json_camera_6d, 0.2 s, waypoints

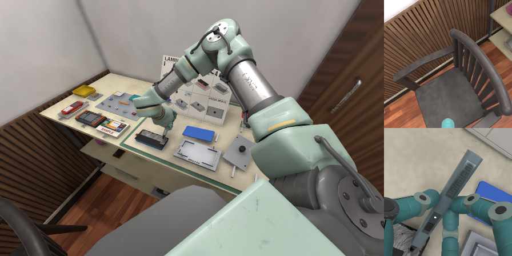R -106 -33 691, 16 17 97, 93 30 -21, 9, tips 0 -19 146, 6 7 143, -6 7 143. L -589 220 123, -60 -1 80, 58 -70 43, 142, tips 0 82 147, 71 -41 147, -71 -41 147. Base. Head -33 47. Camera 577, 0 -68 -73
{"right": {"position": [-0.106, -0.033, 0.691], "rotation": [0.332, -0.937, 0.112, 0.930, 0.305, -0.206], "gripper": 0.009, "thumb": [0.000, -0.019, 0.146], "index": [0.006, 0.007, 0.143], "middle": [-0.006, 0.007, 0.143]}, "left": {"position": [-0.589, 0.220, 0.123], "rotation": [-0.551, -0.717, -0.428, 0.575, -0.697, 0.428], "gripper": 0.142, "thumb": [0.000, 0.082, 0.147], "index": [0.071, -0.041, 0.147], "middle": [-0.071, -0.041, 0.147]}, "base": [0.000, 0.000, 0.000], "head": [-0.584, 0.816]}

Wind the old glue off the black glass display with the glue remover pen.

{"right": {"position": [-0.096, -0.030, 0.689], "rotation": [0.332, -0.937, 0.108, 0.928, 0.304, -0.215], "gripper": 0.000, "thumb": [0.000, -0.005, 0.140], "index": [-0.001, -0.001, 0.138], "middle": [0.002, -0.001, 0.138]}, "left": {"position": [-0.589, 0.221, 0.123], "rotation": [-0.550, -0.717, -0.428, 0.575, -0.697, 0.428], "gripper": 0.142, "thumb": [0.000, 0.082, 0.147], "index": [0.071, -0.041, 0.147], "middle": [-0.071, -0.041, 0.147]}, "base": [0.000, 0.000, 0.001], "head": [-0.576, 0.812]}
